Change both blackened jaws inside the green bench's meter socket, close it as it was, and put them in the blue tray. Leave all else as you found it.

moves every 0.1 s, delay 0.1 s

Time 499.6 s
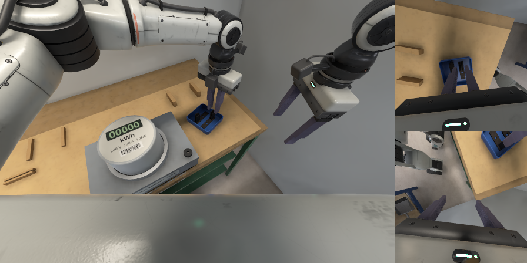C558 R566588308500600500499500600115e628529266 L515598339500600500576500435023e451518301 E500557

L508458486500500500540e503474493
L511458480500500500540e505475492
L512461479499500500540e506478491
L510470483499501500540
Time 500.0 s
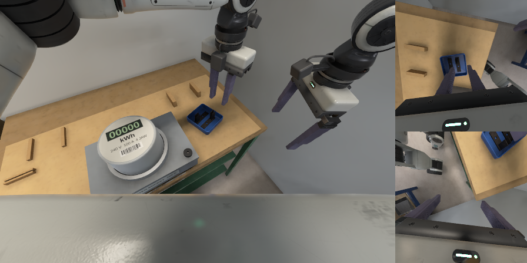C558 R566588308500600500499500600128e628529266 L519580333500600501576500436061e452507297 E500557

L506480489500500500540
L503491495500500500538
L501497499
L500500500
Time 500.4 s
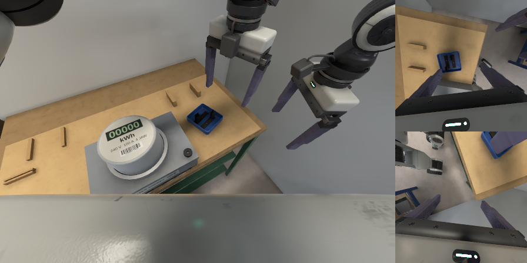C558 R566588308500600500499500600128e628529266 L521572329500600501576500435128e453504296 E500557

hold
hold
hold
hold
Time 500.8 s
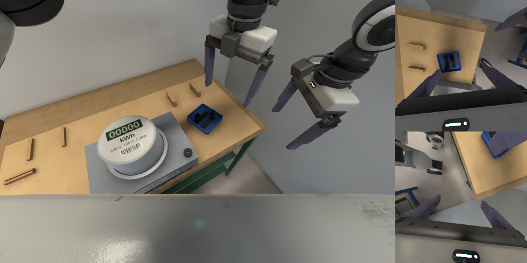C558 R566588308500600500499500600128e628529266 L521572328500600500576500435128e453504296 E500557

hold
hold
hold
hold
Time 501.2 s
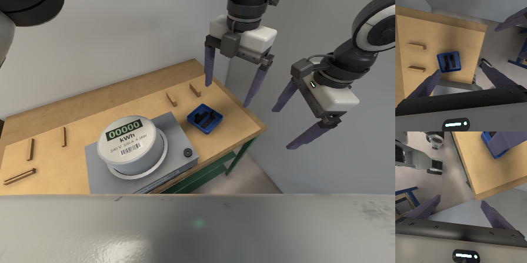C558 R566588308500600500499500600128e628529266 L521572328500600500576500435128e453504296 E500557

done
